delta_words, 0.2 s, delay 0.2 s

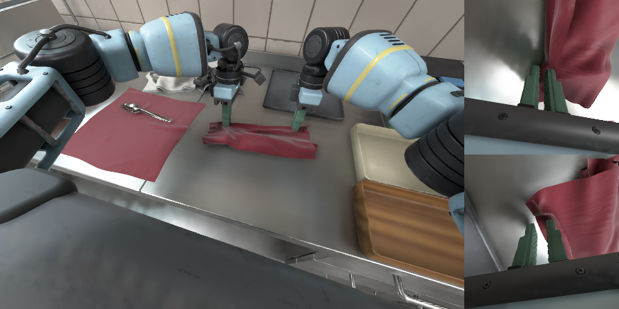R 199 371 384, -5 99 -16, -21 -17 -96, 14. L -17 370 395, -5 97 -24, -22 -24 -94, 8. Base. Head 17 54. Camera 391, 0 81 58, 100 0 0

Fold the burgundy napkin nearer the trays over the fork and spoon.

R right 0 open 4 L right 0 open 15 B500500500
